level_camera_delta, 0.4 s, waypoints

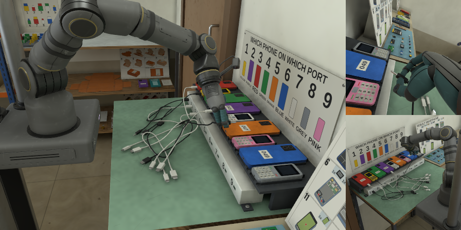R 143 361 631, 37 93 -6, -17 0 -98, 0, tips 16 29 91, 16 46 92, 6 38 52. Base. Camera 502, 1 46 89, 100 -1 0

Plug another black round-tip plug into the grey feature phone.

R478521460499522501500t500504498i500496498m500500500 B500500500
